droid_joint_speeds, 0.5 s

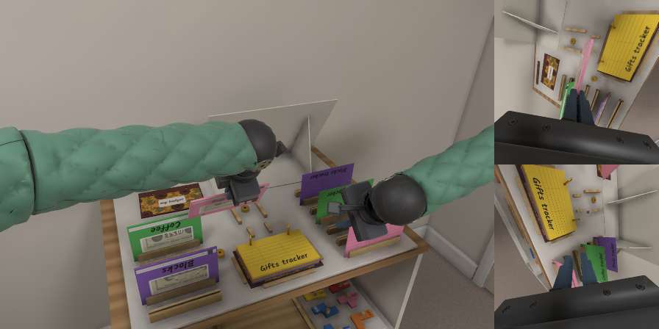R joints 122 41 -119 134 56 -71 10, 680 -110 166, 69 0 -72, 72 0 69, 16. L joints 127 39 -118 117 79 -66 -9, 772 118 238, 56 0 -83, -83 0 -56, 3. Torso joints 530. Base. Camera 151 321 702, 80 -31 -52, -37 -93 -1

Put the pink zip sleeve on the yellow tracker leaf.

[0.07, 0.20, 0.01, -0.23, 0.83, 0.07, -0.69, 0.85, -0.11, -0.16, -0.08, 0.38, -1.07, -0.21, 0.89, 1.00, 0.003, 0.000, 0.000, 0.000]
